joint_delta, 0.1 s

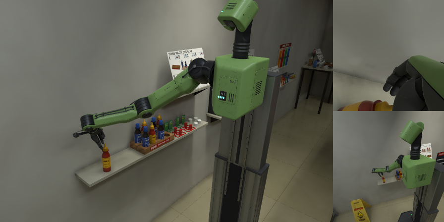R joints 28 44 46 -102 84, 344 -623 175, -29 16 -94, -53 -85 2, 41, tips 15 19 124, 23 75 126, 7 75 125, -10 41 66. Torso joints 896. Base. Camera 1003 447 844, -70 -62 -36, -67 74 2

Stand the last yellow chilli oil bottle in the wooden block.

R506501485492510501t500500500m500501500r500500499 B500500500
